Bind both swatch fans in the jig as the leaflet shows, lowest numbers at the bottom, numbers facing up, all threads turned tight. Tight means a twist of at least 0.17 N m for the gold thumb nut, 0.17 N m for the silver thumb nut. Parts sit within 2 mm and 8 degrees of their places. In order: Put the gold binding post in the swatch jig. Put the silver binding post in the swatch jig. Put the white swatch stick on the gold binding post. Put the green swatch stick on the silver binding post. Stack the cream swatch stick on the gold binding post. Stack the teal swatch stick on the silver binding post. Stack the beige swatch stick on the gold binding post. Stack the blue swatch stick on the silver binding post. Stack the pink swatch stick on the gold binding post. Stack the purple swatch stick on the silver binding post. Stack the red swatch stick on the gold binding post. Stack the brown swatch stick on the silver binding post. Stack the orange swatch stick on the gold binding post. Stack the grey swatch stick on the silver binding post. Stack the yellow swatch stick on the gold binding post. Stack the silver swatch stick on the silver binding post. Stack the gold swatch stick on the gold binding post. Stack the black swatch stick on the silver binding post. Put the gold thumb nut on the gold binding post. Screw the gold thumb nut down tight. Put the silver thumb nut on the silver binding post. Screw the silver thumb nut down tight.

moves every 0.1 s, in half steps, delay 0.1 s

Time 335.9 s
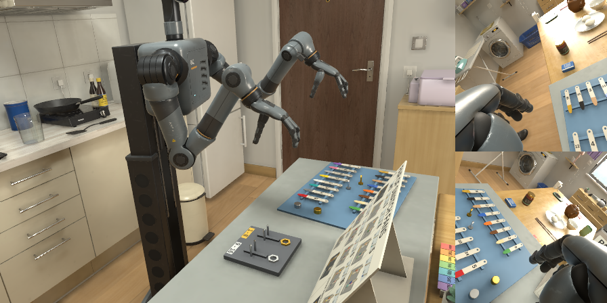C520 R530583501500600500597500474096t517487622i529606624m506607625r482607621e456601534 L593571586500600500403499525096t517513622i529394623m506393625r482393621e525580645

hold
Lm500502500
Lm500519499r501511502
Lm500544486r504542495
Li500501500m500555464r505563468
Lm500542457r504552450
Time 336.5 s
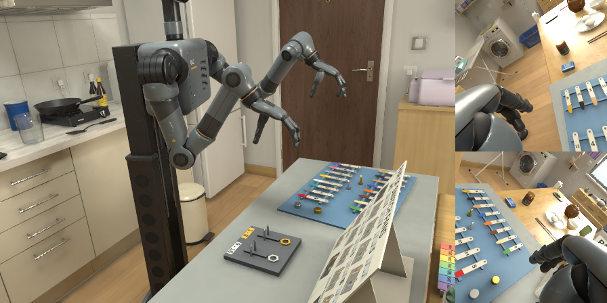C520 R530583501500600500597500474096t517487622i529606624m506607625r482607621e456601534 L593571586500600500403499525086t517513622i529394624m506426618r485422621e526580645

Lm500519469r501525456
hold
Lm500502493r500501493
Lm500500495r500499495
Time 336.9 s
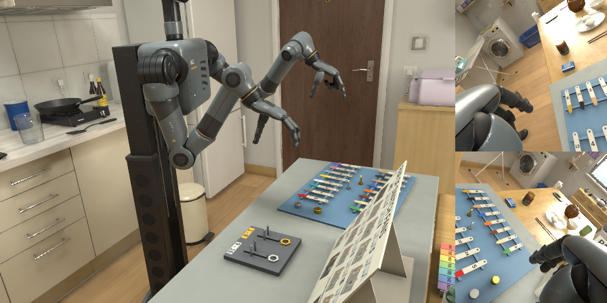C520 R530583501500600500597500474096t517487622i529606624m506607625r482607621e456601534 L593571586500600500403500525071t517513622i529395624m506456579r487461571e526580645

R500506500e500506500 L500506500
R500520500e500520500 L500520500e500520500
R500536500e500534500 L500536500e500536500
R500544500e498542501 L500544500e500542500
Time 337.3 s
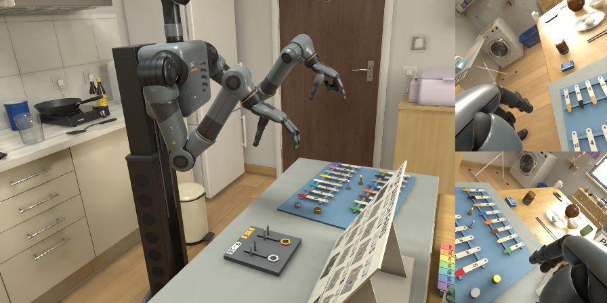C520 R530586501500600500597500474096t517487622i529606624m506607625r482607621e455603534 L593574586500600500403500525071t517513622i529395624m506456575r487460567e525582646

R500542500e500542500 L500542500e500542500
R500532500e504536499 L500532500e502536499
R500516500e504520499 Le502518499
Re502504499 L500502500
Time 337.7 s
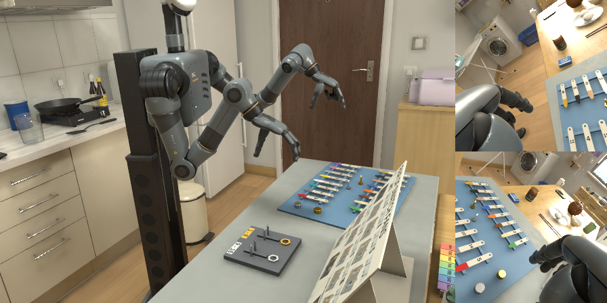C520 R530595501500600500597500474096t517487622i529606624m506607625r482607621e455612534 L593582586499600500403499525071t517513622i529395624m506456575r487460567e525591646

hold
R498500501
hold
L500500503t500498501i499506502
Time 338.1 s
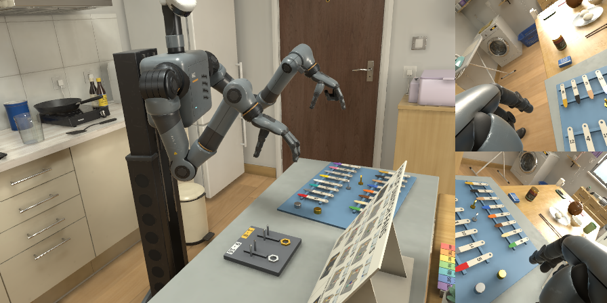C520 R530594501500600500597500474096t517487622i529606624m506607625r482607621e456612534 L593582586500600500403500525071t517513622i529395624m506456575r487460567e526591645

L496490528500506500500t500493502i499513502
L491478556500512500500t500489502i499516501
L492482547500510500500t500490501
L498492521t500488500i499509499
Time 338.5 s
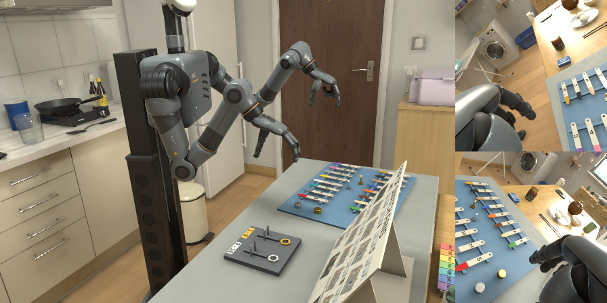C520 R530595501500600500597500474096t517487622i529606623m506607625r482607621e455612534 L592579593500600500405500530055t517504624i527410625m506456575r487460567e524591649

Lt500490500i499511500
Lt500489500i499512500
Lt500489500i499512500
Lt500490500i499512500
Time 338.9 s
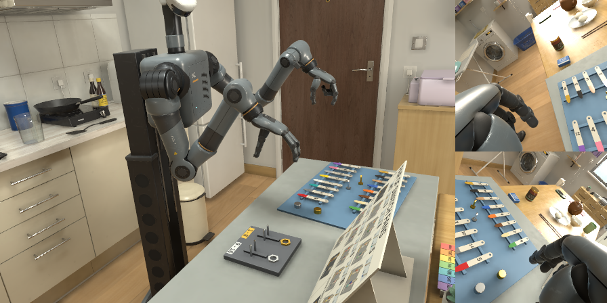C520 R530595501500600500597500474096t517487622i529606624m506607625r482607621e455612534 L592579594500600500405499531036t517492624i526423625m506456575r487460567e524591650

Re503498508 L498500501t500491500i499512500
Re507496517 Lt500492500i500505500
R500500500 Lt500492500i500506500
Lt500489500
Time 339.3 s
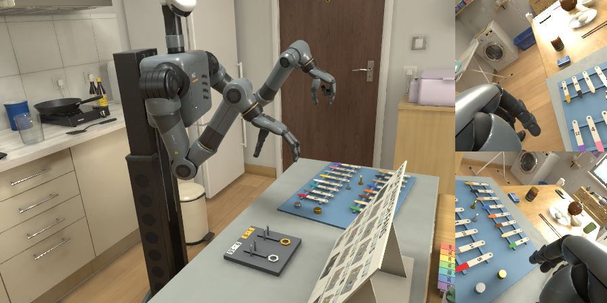C520 R530594501500600500597500474096t517487622i529606624m506607625r482607621e456612536 L592579594500600500405500531020t517482624i525434625m506456575r487460567e524591650

Lt500499499i500503499
Lt500495498i499507498m500500498r500500498
R503486490e514500482 L499494516500504500500t500496500i500499500m500501500r500500499
R512462472e545498443 L496484545500510500500t500497500i500501500
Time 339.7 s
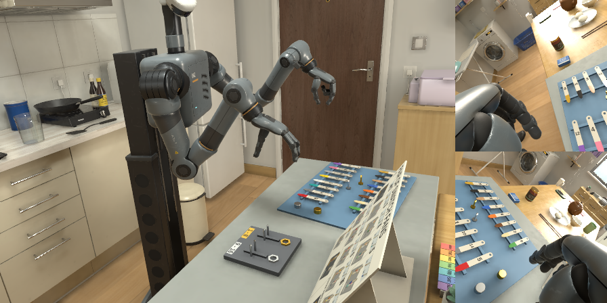C520 R530594501500600500597500474096t517487622i529606624m506607625r482607621e456612536 L592579594500600500405500531011t517475623i525439624m506456575r487460567e524591650

R518448460e542498391 L493478562500512500500t500495499i500503499m500500498r500500498
R516456464e503492340 L494480554500510500500t500499500i500499500m500499500r500500501
R510468470e477480339 L495484541500508500500t500499500i500499500r500500501e494492529
R506470474e479470369 L493484535500508500500t500497500i500502500m500500499r500500499e495486538
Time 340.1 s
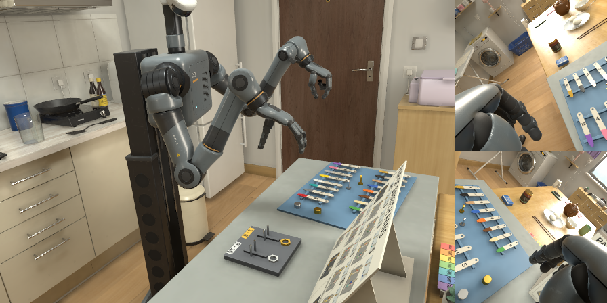C520 R534585494500600499597500474096t517487622i529606623m506607625r482607621e462611514 L591575606500600500408500539005t517470623i525440624m506456574r487460566e522591655

R507464475e489460392 L493484542500508500500t500495499m500500497r500500497e492480547
R512450469502500499500e500448394 L495480561500512500500t500501501i500497501m500501500r500500499e486472562
R517440458e511438403 L494474574500516500500t500502501m500500502r500500502e480464574
R519434451e519434417 L490470579498516501500m500500503e472456577
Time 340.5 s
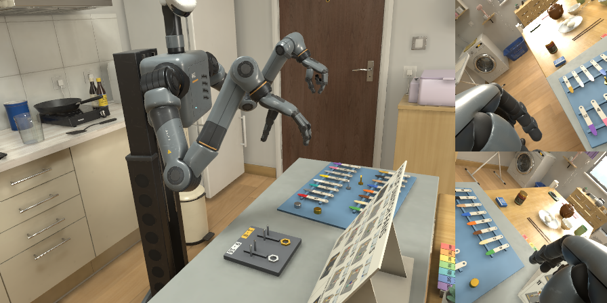C520 R536576487500600500597500474096t517487622i529606623m506607625r482607621e460602488 L590571616500600500411500546004t517468623i525440624m506456573r487460564e520587666

R516442457e517444441 L491474566498514501500i500499500e473460564
R508466474e509468469 L495484538e484476536
L498494511500502500500
L500500500
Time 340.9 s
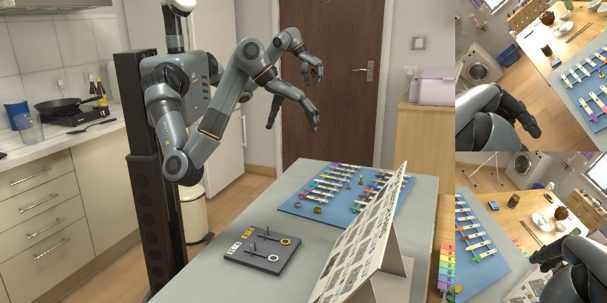C520 R538566480500600500597500475096t517487622i529606623m506607625r482607621e463591475 L588566627500600499415500553006t517470624i525437625m506456575r487460566e515579679

hold
hold
hold
B500500505
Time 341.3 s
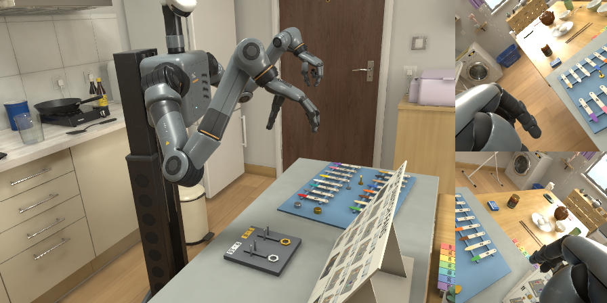C520 R539566480500600500597500474096t517487622i529606623m506607625r482607621e463591475 L588567627500600500415500553006t517470624i525438625m506456575r487460566e515579679

B500500517
B500500533
R502498503 L501500504 B500500549
R502498506 L500500507 B500500560
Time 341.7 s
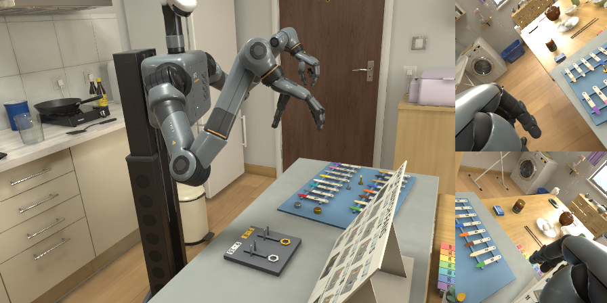C520 R545567486501600500598500481096t517487622i529606623m506607625r482607621e468591476 L585566636500600500412500548006t517470624i525438625m506456575r487460566e510579682

R501498506 B500500568
L497500504 B500500572
B500500573
B500500571
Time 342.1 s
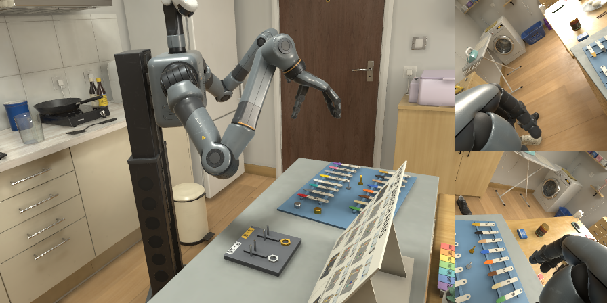C520 R561566507500600500600500498096t517487622i529606623m506607625r482607621e488591483 L573567661500600500405500531006t517470624i525438625m506456575r487460566e490579694

B500500566
B500500556
B500500544
R499500496 L501500496 B500500530
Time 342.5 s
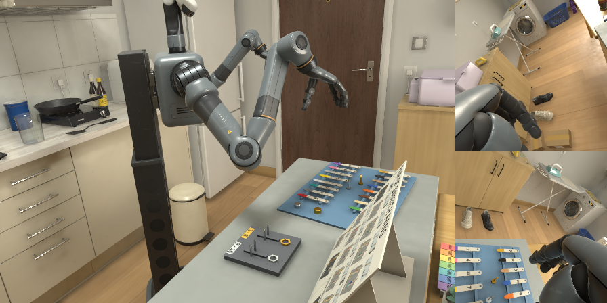C520 R574566534500600500598500519096t517487622i529606623m506607625r482607621e507591494 L554567688500600499401500511006t517470624i525438625m506456575r487460566e467579701

B500500515
R499502494 L503498495 B506500502
B519500498
B535500498
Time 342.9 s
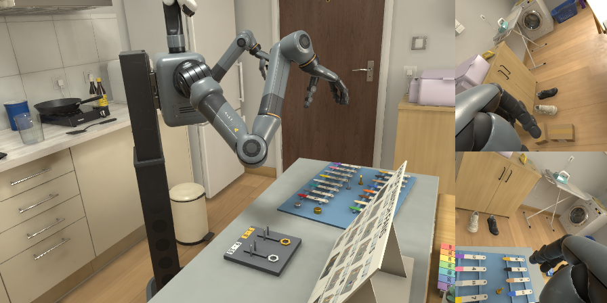C520 R576566538501600500597499523096t517487622i529606623m506607625r482607621e513591498 L550566692501600500400501507006t517470624i525438625m506456575r487460566e461579702

B547500500
B551500500
B546500500
B535500500
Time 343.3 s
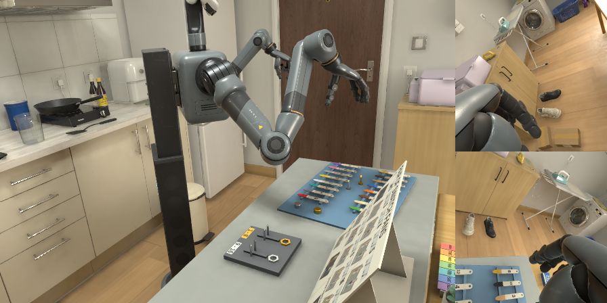C520 R598567543500600500597500523096t517487622i529606623m506607625r482607621e530591502 L572567697500600499400500507006t517470624i525438625m506456575r487460566e479579706

B519500500
R485492496 B506500498
B499500493
B499500485
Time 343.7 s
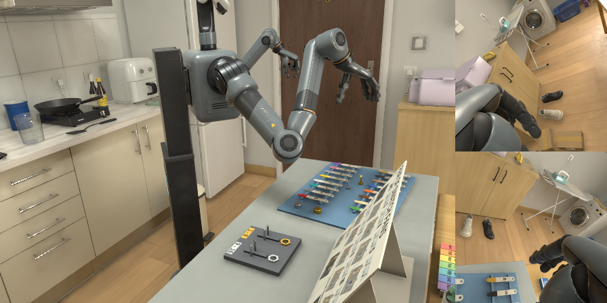C520 R604566544500600500597500523096t517487622i529606623m506607625r482607621e540591504 L578566698500600500400500507006t517470624i525438625m506456575r487460566e489579709

B500500477
R506504497 L508502497 B500500470
B500500464
B500500459
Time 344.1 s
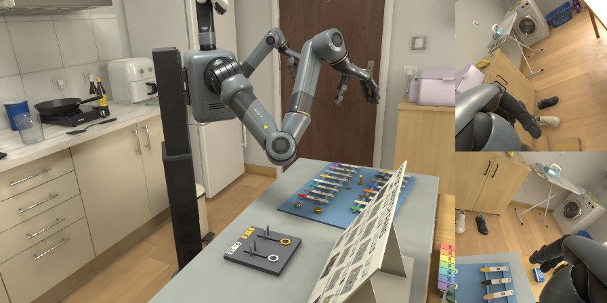C520 R601566537500600500599500517096t517487622i529606623m506607625r482607621e534591500 L584567691500600499401500513006t517470624i525438625m506456575r487460566e496579707

B500500453
L500500500 B500500447
B500500441
R501500497 B500500437
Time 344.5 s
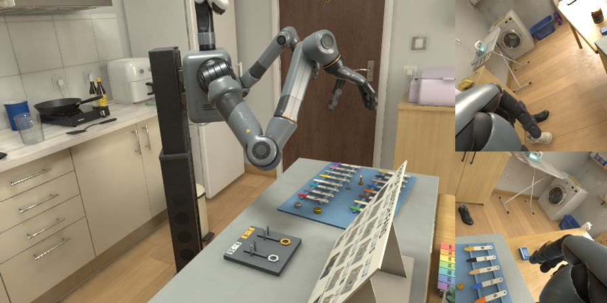C520 R590566516501600500600499501096t517487622i529606623m506607625r482607621e521591492 L599567671500600500404500529006t517470624i525438625m506456575r487460566e512579702

B500500432
B500500427
R497500499 B500500424
L499500498 B500500420
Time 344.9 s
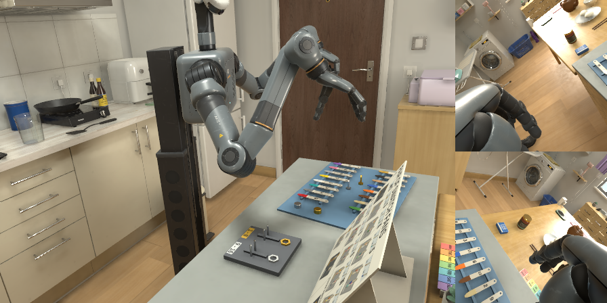C520 R575566496500600500599500483096t517487622i529606623m506607625r482607621e500591483 L612567647500600500411500545006t517470624i525438625m506456575r487460566e534579692

B500500418
B500500417
R497500500500502500500 B500500415
B500500414
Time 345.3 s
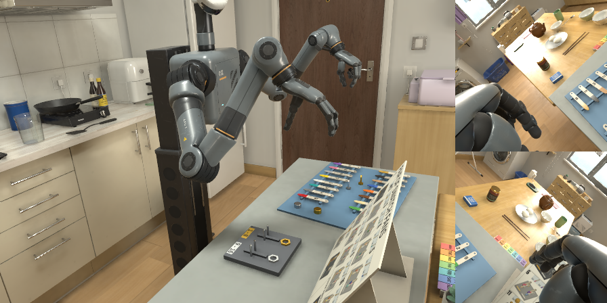C520 R545566470500600500590500457096t517487622i529606623m506607625r482607621e474591479 L622567606500600500426500568006t517470624i525438625m506456575r487460566e556579673

B500500414
B500500414
B500500415
B500500417
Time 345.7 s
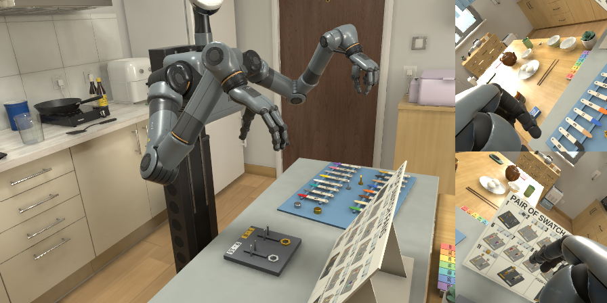C520 R512566455500600500576500435096t517487622i529606623m506607625r482607621e445591482 L621567566500600500446500584006t517470624i525438625m506456575r487460566e575579648

R500498500 B500500420
B500500422
B500500426
B500500431
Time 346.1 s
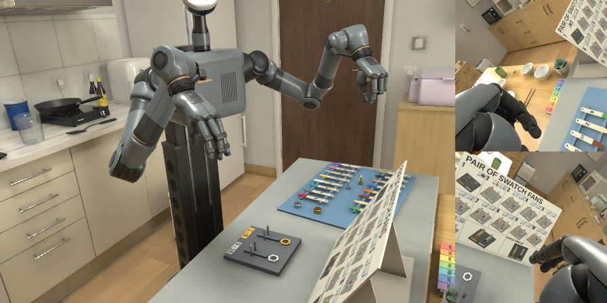C520 R479566449500600500558500419096t517487622i529606623m506607625r482607621e420591491 L611567531500600500468500595006t517470624i525438625m506456575r487460566e586579621

B500500435
B500500439
R502500500 B500500445
L502500502 B500500451
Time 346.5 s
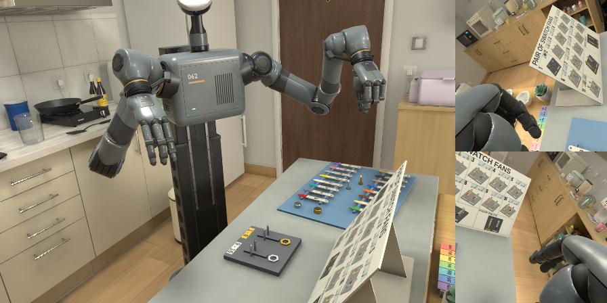C520 R452566449500600500542500409096t517487622i529606623m506607625r482607621e401591502 L597567505500600500486500599006t517470624i525438625m506456575r487460566e590579597

B500500457
B500500464
R502500502500498500500 B500500470
B500500476
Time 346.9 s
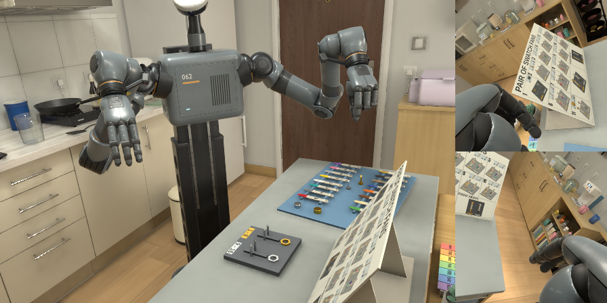C520 R437566452500600500531500405096t517487622i529606623m506607625r482607621e391591512 L587567492500600500497500600006t517470624i525438625m506456575r487460566e590579582

L500500502 B500500484
R502500500 L502500504 B500500491
hold
R502498500
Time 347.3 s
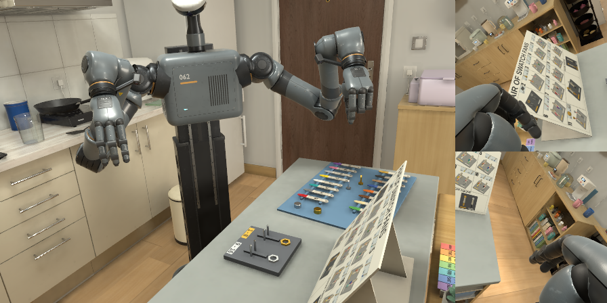C520 R429567454500600500527500404096t517487622i529606623m506607625r482607621e387591517 L582567486500600500503500600006t517470624i525438625m506456575r487460566e589579575

hold
hold
hold
E514499
E541497
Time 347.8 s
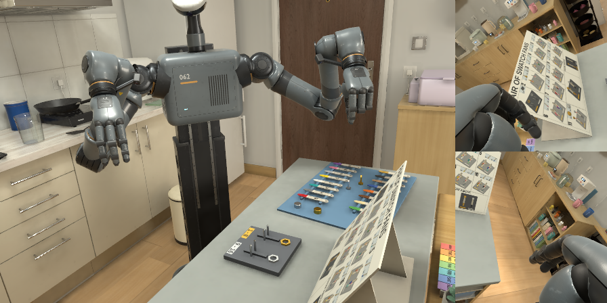C520 R430566454500600500527500404096t517487622i529606623m506607625r482607621e387591516 L582567486500600500503500600006t517470624i525438625m506456575r487460566e589579575

E576494
E605491
E622489
E621489
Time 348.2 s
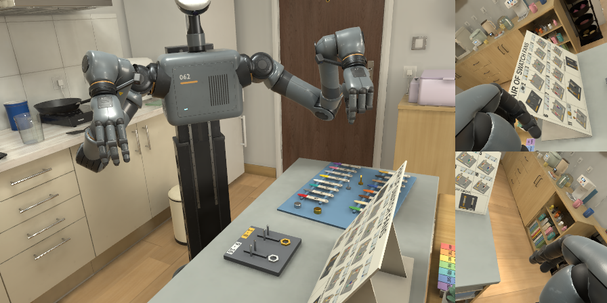C520 R430566454500600500527500404096t517487622i529606623m506607625r482607621e387591516 L582567486500600500503500600006t517470624i525438625m506456575r487460566e589579575

E603491
E569494
hold
hold
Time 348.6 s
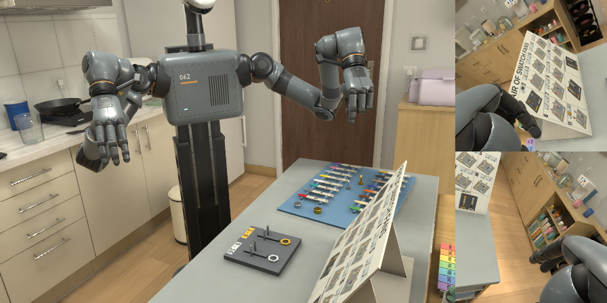C520 R430566454500600500527500404096t517487622i529606623m506607625r482607621e387591516 L582567486500600500503500600006t517470624i525438625m506456575r487460566e589579575

hold
hold
hold
hold
L513518528500504500500
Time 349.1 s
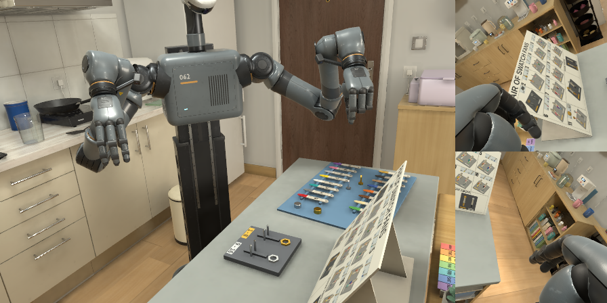C520 R430566454500600500527500404096t517487622i529606623m506607625r482607621e387591516 L582567486500600500503500600006t517470624i525438625m506456575r487460566e589579575

L527538555500510500500
L537550576500512500500
L540552581500512500500
L540554581500512500500
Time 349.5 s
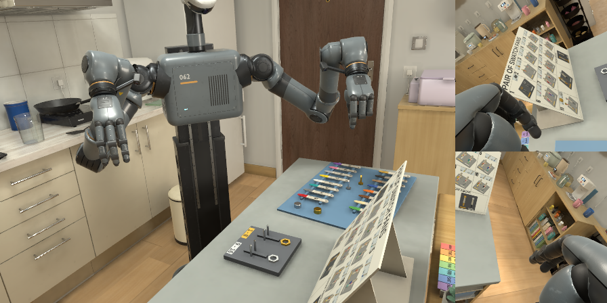C520 R430566454500600500527500404096t517487622i529606623m506607625r482607621e387591516 L587573496500600499509501600006t517470624i525438625m506456575r487460566e586585586

L540556581503514500500
L539556580503514500500
L540556581503514500500
L540556581501512498500
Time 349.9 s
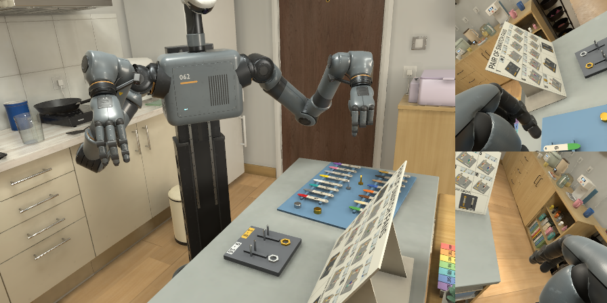C520 R430566454500600500527500404096t517487622i529606623m506607625r482607621e387591516 L596587516500600499520501598006t517470624i525438625m506456575r487460566e578591603

L540556581500512500500
L540554581502512501500
L540554581503514500500e466508539
L541556579501514498500
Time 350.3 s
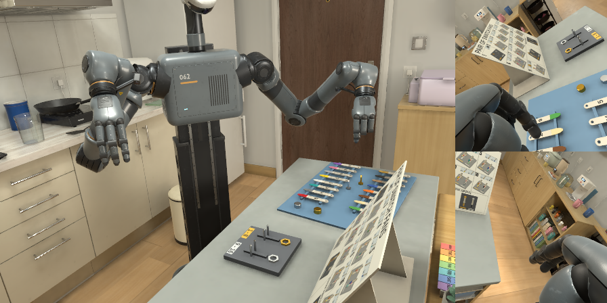C520 R430566454500600500527500404096t517487622i529606623m506607625r482607621e387591516 L605599533500600500529501596006t517470624i525438625m506456575r487460566e569594615

L538560577500512500500
L533568565502510501500
L524574547503508500500
L513572526
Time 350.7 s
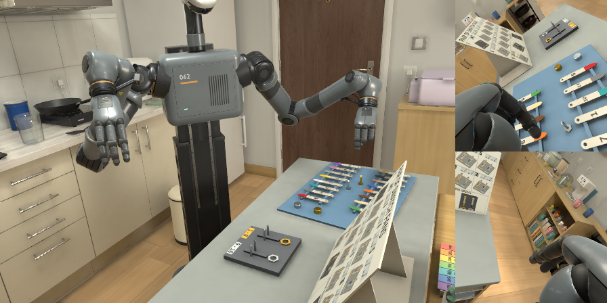C520 R430566454500600500527500404096t517487622i529606623m506607625r482607621e387591516 L613613549499600499537501593006t517470624i525438625m506456575r487460566e563595622

L504562508
L500536500
hold
hold
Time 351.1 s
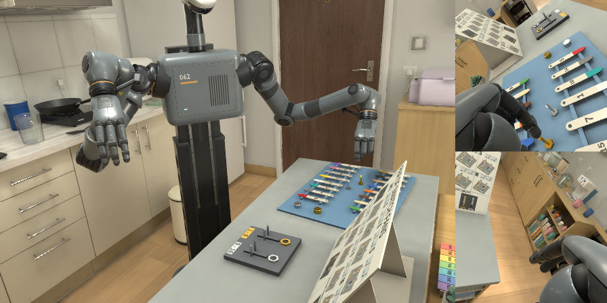C520 R430566454500600500527500404096t517487622i529606623m506607625r482607621e387591516 L614623551500600500538500593006t517470624i525438625m506456575r487460566e559597624

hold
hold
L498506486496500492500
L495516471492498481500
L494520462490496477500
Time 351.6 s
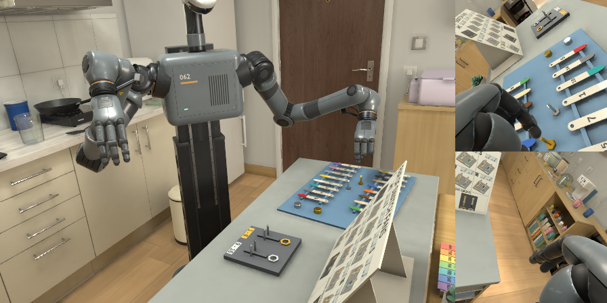C520 R430566454500600500527500404096t517487622i529606623m506607625r482607621e387591516 L614624550502600499538500593006t517470624i525438625m506456575r487460566e558597623

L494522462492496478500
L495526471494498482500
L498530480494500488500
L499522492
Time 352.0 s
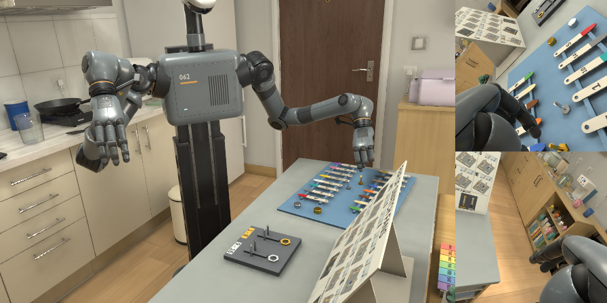C520 R430566454500600500527500404096t517487622i529606623m506607625r482607621e387591516 L613629541519598493536500593006t517470624i525438625m506456575r487460566e553600623

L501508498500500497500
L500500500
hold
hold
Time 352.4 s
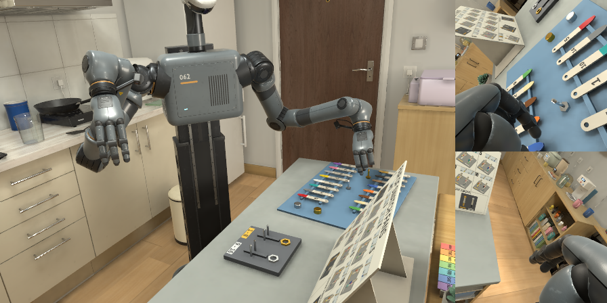C520 R430566454500600500527500404096t517487622i529606623m506607625r482607621e387591516 L614631541521598493536500593006t517470624i525438625m506456575r487460566e551601623

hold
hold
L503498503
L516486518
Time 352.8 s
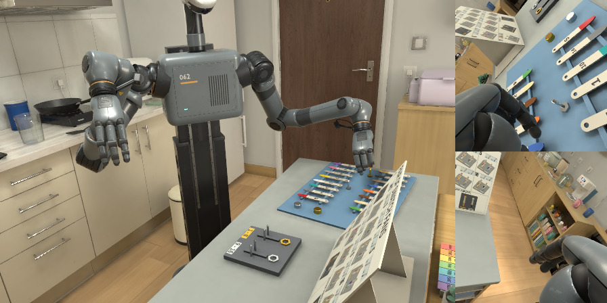C520 R430566454500600500527500404096t517487622i529606623m506607625r482607621e387591516 L614631541520598493536500593006t517470624i525438625m506456575r487460566e551601623

L534476535
L550482550
L556498558e516490505
L548514549
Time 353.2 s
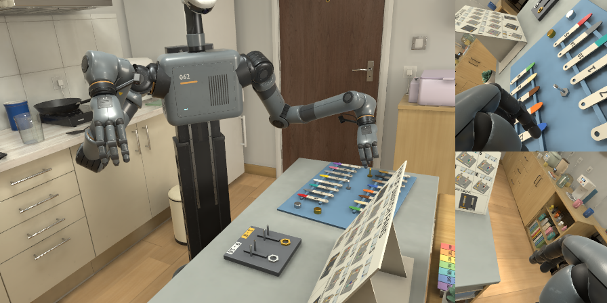C520 R430566454500600500527500404096t517487622i529606623m506607625r482607621e387591516 L620628547520598493536500593006t517470624i525438625m506456575r487460566e554599625

L532522533
L517516517
hold
hold
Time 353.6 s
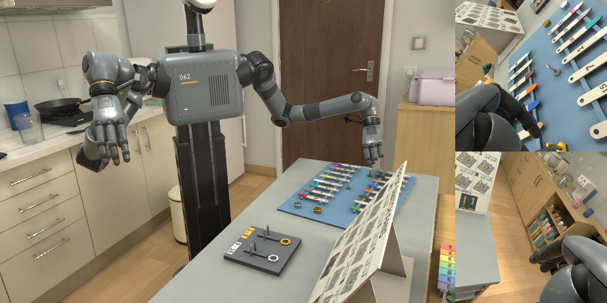C520 R430566454500600500527500404096t517487622i529606623m506607625r482607621e387591516 L628631555520598492536500593006t517470624i525438625m506456575r487460566e556598625

hold
L499504502500486500500
L499508502500472500500
L499510502500468500500
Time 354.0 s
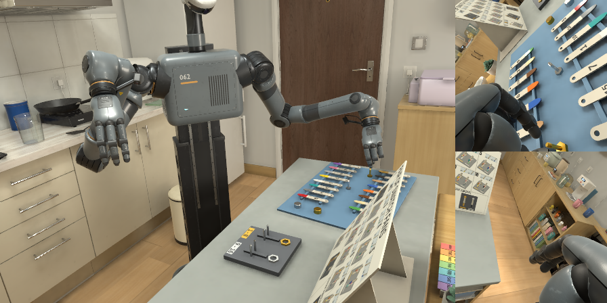C520 R430566454500600500527500404096t517487622i529606623m506607625r482607621e387591516 L628632555521598494529500596006t517470624i525438625m506456575r487460566e555598625

L499510502498468499500
L499510502498468499500
L500512500500470500500
L500516500500476500500
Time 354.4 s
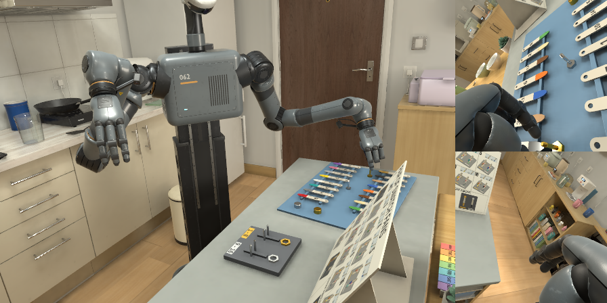C520 R430566454500600500527500404096t517487622i529606623m506607625r482607621e387591516 L627634556522598498506500600006t517470624i525438625m506456575r487460566e548601625

L500518500500484500500
L500512500
hold
hold
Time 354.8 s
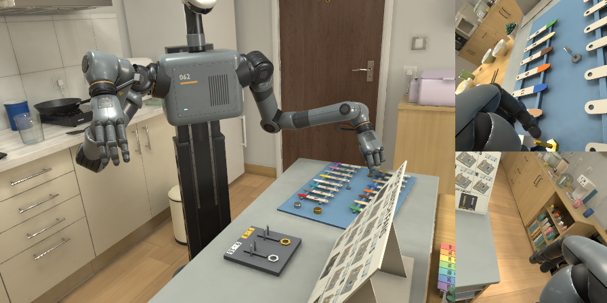C520 R430566454500600500527500404096t517487622i529606623m506607625r482607621e387591516 L628637556522598501496500600006t517470624i525438625m506456575r487460566e544603623

Lt503499501i500502500
Lt504498500i500504499
Lt504497500
Lt504496500i500504499
Li500503499
Lt503496500i500503499
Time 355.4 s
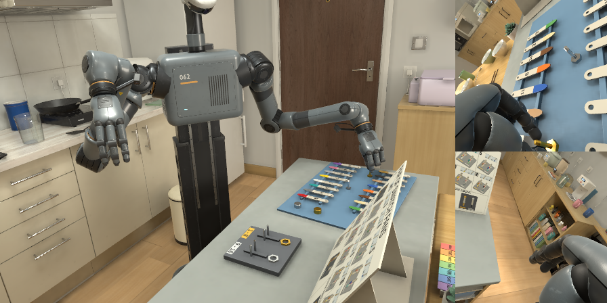C520 R430566454500600500527500404096t517487622i529606623m506607625r482607621e387591516 L627637556522598501496500600003t521468624i525441624m506456575r487460566e544603623

Lt502495499i500503499
Lt502495499i500503499
Lt501494498
Lt501494498i500503499
